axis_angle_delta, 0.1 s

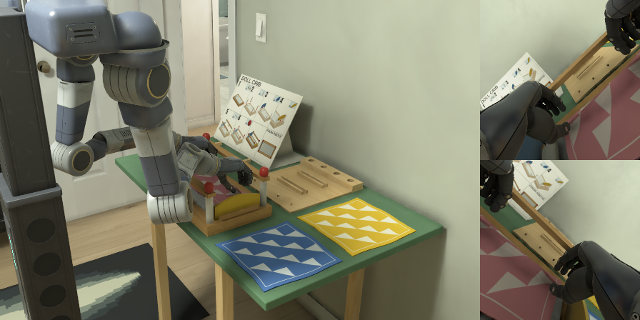R 491 91 90, 39 0 -92, 91 17 39, 23, tips 15 28 125, 21 66 125, 4 66 125, -13 66 122, -27 68 109. L 491 277 92, 43 -1 -90, -89 17 -42, 20, tips 15 -29 124, 21 -64 126, 4 -64 125, -12 -65 122, -27 -67 109. Base. Camera -255 -1103 783, 49 78 -40, 84 -54 0

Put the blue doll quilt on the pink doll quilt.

right position: -0.3 0.1 1.8; rotation: -0.11 -0.99 0.12 0.7; gripper: 2.4; thumb: 0.1 0.0 0.0; index: 0.0 0.0 0.0; middle: 0.0 0.0 0.0; ring: 0.0 0.0 0.0; little: 0.0 0.0 0.0
left position: -0.3 0.0 1.7; rotation: -0.07 -0.99 -0.10 0.4; gripper: 2.1; thumb: 0.0 -0.1 0.1; index: 0.0 0.0 0.0; middle: 0.0 0.0 0.0; ring: 0.0 0.0 0.0; little: -0.1 0.0 0.0
base: 0.0 0.0 0.0
